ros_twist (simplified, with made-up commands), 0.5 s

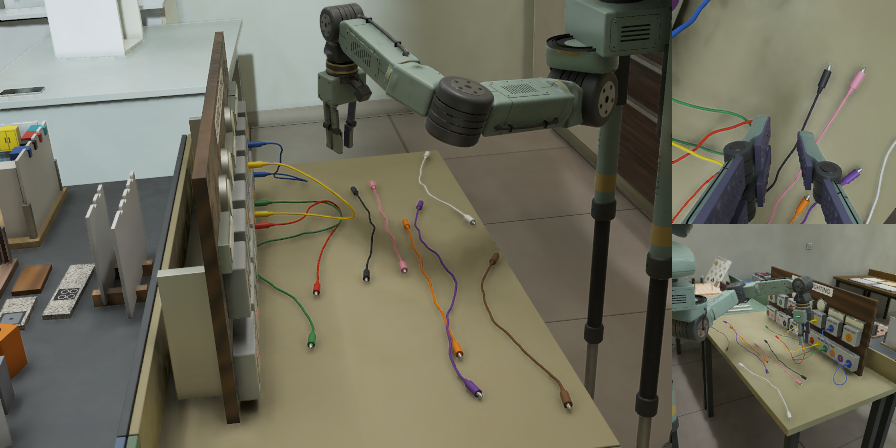R 678 -127 151, 6 -10 -99, -88 -47 0, 22. Base. Camera 837 1567 723, -7 -91 -41, -99 11 -7

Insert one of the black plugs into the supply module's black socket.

twist: {linear: {x: -0.053, y: -0.098, z: -0.140}, angular: {x: -0.01, y: -0.01, z: -0.67}}
gripper: {position: 0.035}
cmd_vel: {linear: {x: 0.000, y: 0.000}, angular: {z: 0.000}}
